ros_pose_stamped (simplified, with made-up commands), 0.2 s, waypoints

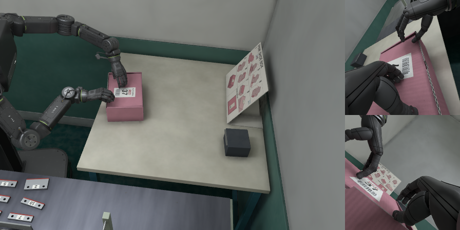R 556 -53 918, 76 -5 -65, 65 -4 76, 22, tips 12 22 104, 18 57 106, 4 56 105, -11 57 102, -23 58 92. L 594 87 912, -2 8 -100, -37 93 8, 63, tips 12 -1 104, 17 -78 105, 3 -75 105, -11 -78 102, -23 -79 90. Base. Camera 616 -1285 2045, 15 69 -71, 99 -16 6
right_pose: {position: {x: 0.5562, y: -0.0532, z: 0.9183}, orientation: {x: 0.663, y: 0.620, z: 0.287, w: 0.306}}
right_gripper: {position: 0.0216}
right_thumb: {thumb_x: 0.0125, thumb_y: 0.0222, thumb_z: 0.1042}
right_index: {index_x: 0.0179, index_y: 0.0567, index_z: 0.1057}
right_middle: {middle_x: 0.0038, middle_y: 0.0561, middle_z: 0.1049}
right_ring: {ring_x: -0.0107, ring_y: 0.0569, ring_z: 0.1020}
right_little: {little_x: -0.0231, little_y: 0.0584, little_z: 0.0921}
left_pose: {position: {x: 0.5945, y: 0.0865, z: 0.9116}, orientation: {x: 0.186, y: -0.982, z: -0.041, w: 0.003}}
left_gripper: {position: 0.0628}
left_thumb: {thumb_x: 0.0123, thumb_y: -0.0011, thumb_z: 0.1041}
left_index: {index_x: 0.0172, index_y: -0.0776, index_z: 0.1051}
left_middle: {middle_x: 0.0028, middle_y: -0.0754, middle_z: 0.1052}
left_ring: {ring_x: -0.0110, ring_y: -0.0783, ring_z: 0.1021}
left_little: {little_x: -0.0230, little_y: -0.0789, little_z: 0.0902}
base: {forward: 0.0000, left: 0.0000, turn_left: 0.000}

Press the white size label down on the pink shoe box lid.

right_pose: {position: {x: 0.5567, y: -0.0533, z: 0.9163}, orientation: {x: 0.662, y: 0.620, z: 0.287, w: 0.307}}
right_gripper: {position: 0.0285}
right_thumb: {thumb_x: 0.0112, thumb_y: 0.0150, thumb_z: 0.1052}
right_index: {index_x: 0.0179, index_y: 0.0567, index_z: 0.1056}
right_middle: {middle_x: 0.0039, middle_y: 0.0562, middle_z: 0.1048}
right_ring: {ring_x: -0.0107, ring_y: 0.0571, ring_z: 0.1022}
right_little: {little_x: -0.0230, little_y: 0.0584, little_z: 0.0921}
left_pose: {position: {x: 0.5626, y: 0.0903, z: 0.9079}, orientation: {x: 0.185, y: -0.982, z: -0.043, w: 0.008}}
left_thumb: {thumb_x: 0.0122, thumb_y: -0.0010, thumb_z: 0.1041}
left_index: {index_x: 0.0172, index_y: -0.0774, index_z: 0.1051}
left_middle: {middle_x: 0.0035, middle_y: -0.0751, middle_z: 0.1053}
left_ring: {ring_x: -0.0110, ring_y: -0.0784, ring_z: 0.1020}
left_little: {little_x: -0.0237, little_y: -0.0793, little_z: 0.0898}
